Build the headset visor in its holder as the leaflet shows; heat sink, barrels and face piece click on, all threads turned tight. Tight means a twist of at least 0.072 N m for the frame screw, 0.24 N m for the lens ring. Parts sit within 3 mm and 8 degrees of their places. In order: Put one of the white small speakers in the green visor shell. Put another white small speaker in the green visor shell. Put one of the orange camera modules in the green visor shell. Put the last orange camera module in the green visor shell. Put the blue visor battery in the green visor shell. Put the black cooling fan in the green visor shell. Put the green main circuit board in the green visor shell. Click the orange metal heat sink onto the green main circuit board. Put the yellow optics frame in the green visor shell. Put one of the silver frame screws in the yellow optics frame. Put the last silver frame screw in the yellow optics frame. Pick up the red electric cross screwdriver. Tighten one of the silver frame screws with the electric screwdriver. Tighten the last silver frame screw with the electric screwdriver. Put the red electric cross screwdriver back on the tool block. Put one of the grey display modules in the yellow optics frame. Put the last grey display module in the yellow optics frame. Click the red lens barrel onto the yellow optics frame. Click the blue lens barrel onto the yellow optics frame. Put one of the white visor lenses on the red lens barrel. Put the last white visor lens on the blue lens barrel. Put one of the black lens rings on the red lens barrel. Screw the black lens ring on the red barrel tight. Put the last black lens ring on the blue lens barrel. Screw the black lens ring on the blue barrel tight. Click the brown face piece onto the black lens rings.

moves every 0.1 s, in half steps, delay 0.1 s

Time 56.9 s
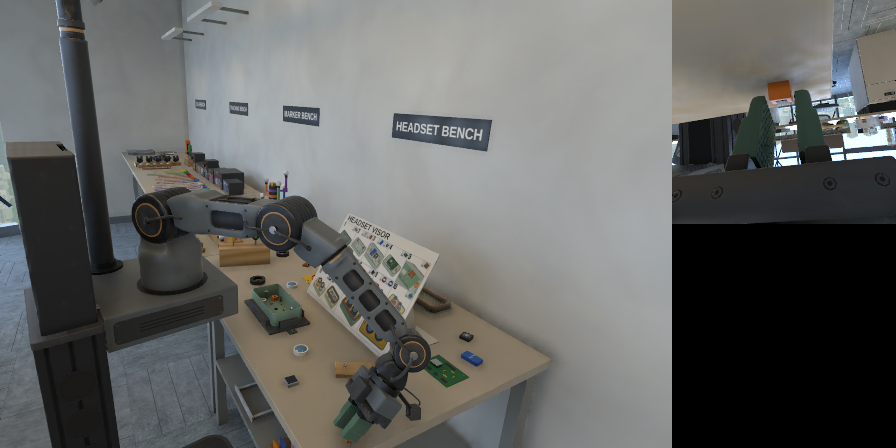C517 R512651398441577475539500408016e480560436

hold
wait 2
R496478511500504500500
R490458527502510499500
R477460559503522496500
R465474594503534496500
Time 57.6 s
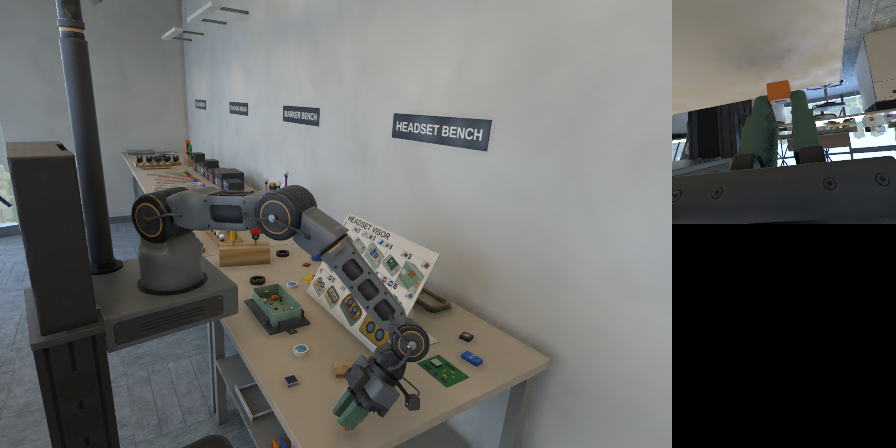C517 R509645405440578481531501405015e479551438

R461478609503540496500
R460478612505544496500
R459478610505544496500
R460478612503542496500
R460478612502542495500
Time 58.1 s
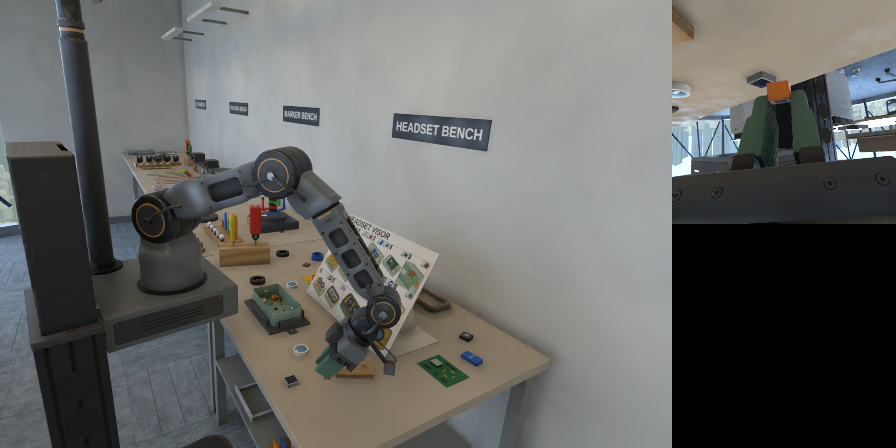C517 R499639432441581504496503400015e476536445

R460480612504544494500
R461480611504544494500
R461478611502542495500
R462478613502542495500
R463478610502542495500
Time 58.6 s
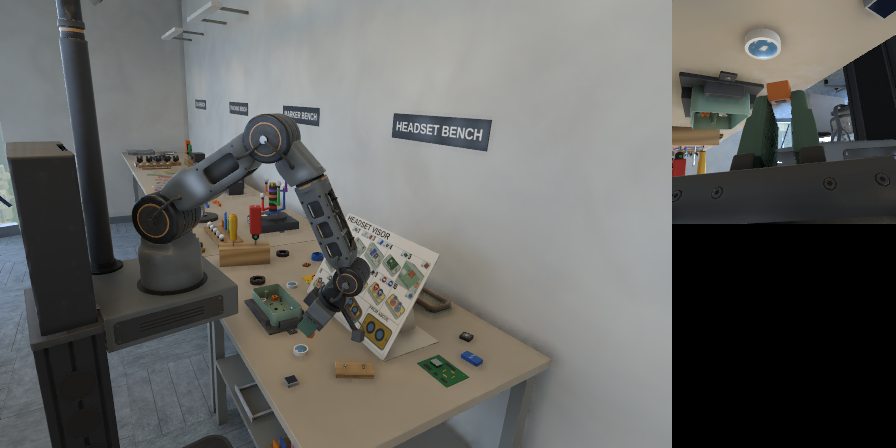C517 R487633465453584529455505411015e468518458

R463478610500544496500
R463478610500544496500
R463480610502542495500
R465484605501540493500
R471504593499536494500
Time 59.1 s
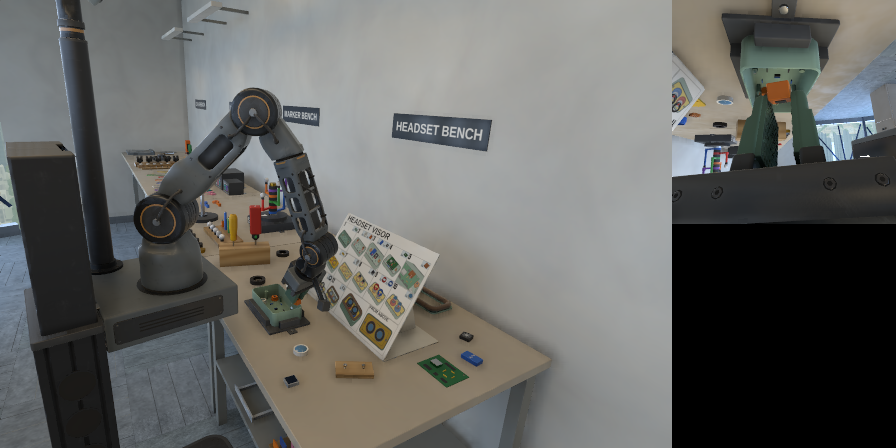C517 R477628495472586543424508435015e457507471

R475526578498532496500
R484546550500520500500
R492554526502510499500
R501552511
R502542504
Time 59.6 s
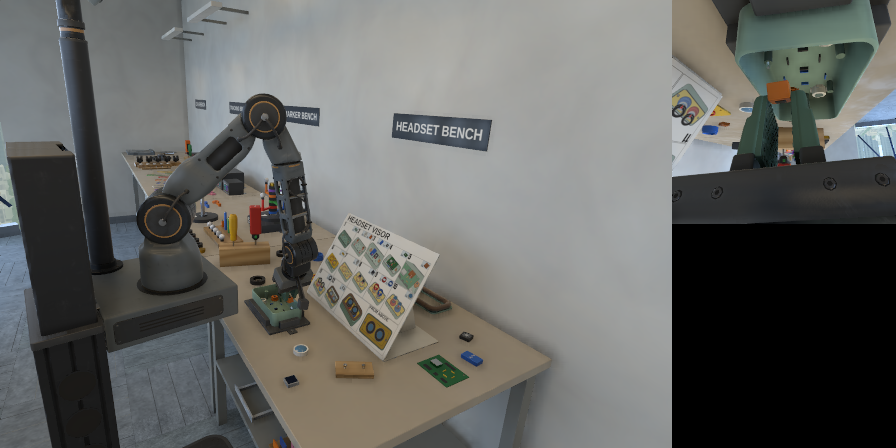C517 R473639507481586547415509449015e463513479

R500524500
hold
hold
hold
R500510500500502500500
R502518499
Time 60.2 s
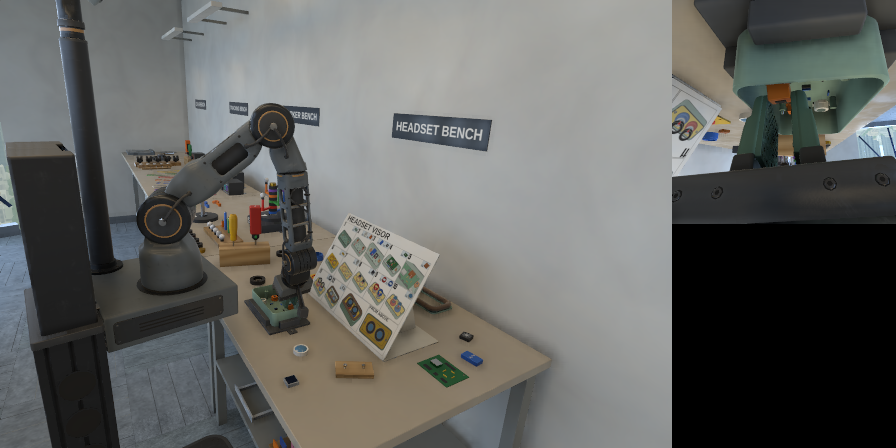C517 R473642507481586547415509449015e466516480

R502522499
R500518500
R500512500
R501508502
hold
